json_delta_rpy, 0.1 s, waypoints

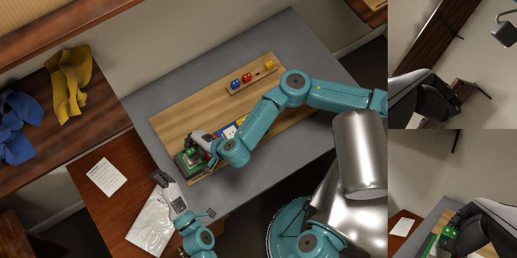R 561 145 985, 27 31 -91, 88 -47 10, 17, tips 15 31 125, 21 62 125, 4 63 126. L 565 302 1143, 89 -25 -37, -32 23 -92, 0, tips 14 -41 123, 22 -50 125, 4 -50 125. Base. Camera 214 528 2421, 25 -29 -92, -83 -56 -4

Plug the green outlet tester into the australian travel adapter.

{"right": {"position": {"x": 0.0, "y": 0.0, "z": -3.0}, "rotation": {"roll": -0.2, "pitch": -0.7, "yaw": 0.0}, "grip": 0.03, "thumb": {"thumb_x": 2.1, "thumb_y": 20.2, "thumb_z": -6.6}, "index": {"index_x": -0.8, "index_y": -13.6, "index_z": -4.8}, "middle": {"middle_x": 0.3, "middle_y": -6.1, "middle_z": -2.0}}, "left": {"position": {"x": 0.0, "y": -0.4, "z": 0.4}, "rotation": {"roll": -0.7, "pitch": -0.3, "yaw": -0.2}, "thumb": {"thumb_x": 1.9, "thumb_y": -2.9, "thumb_z": -1.0}, "index": {"index_x": -0.6, "index_y": 2.1, "index_z": -0.7}, "middle": {"middle_x": 0.2, "middle_y": 0.4, "middle_z": -0.2}}, "base": {"forward": 0.0, "left": -0.2, "turn_left": 0.0}}
